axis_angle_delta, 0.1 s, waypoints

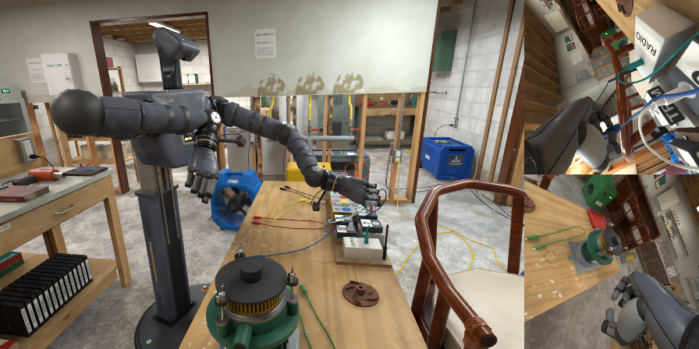R 396 -291 252, -22 -26 -94, 75 -66 0, 7, tips 18 31 107, 18 64 108, 7 43 74, -10 40 66, -21 39 60. L 778 131 162, 74 62 -27, -65 76 -2, 0, tips 19 -35 105, 19 -56 107, 6 -45 63, -10 -43 56, -22 -42 51. Base. Camera 873 -814 532, -47 83 -30, 88 48 -3

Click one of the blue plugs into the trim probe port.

right position: -0.1 0.0 0.0; rotation: -0.11 0.01 -0.99 0.5; gripper: 0.8; thumb: 0.0 -0.1 0.0; index: 0.0 0.0 0.0; middle: 0.0 0.0 0.0; ring: 0.0 0.0 0.0; little: 0.1 0.0 -0.1
left position: 0.4 0.1 -1.0; rotation: 0.28 -0.78 -0.56 1.3; gripper: 0.0; thumb: 0.1 -1.3 -0.7; index: 0.3 1.2 -0.7; middle: 0.0 0.1 0.1; ring: 0.0 0.0 0.0; little: 0.0 0.0 0.0
base: 0.0 0.0 -0.1
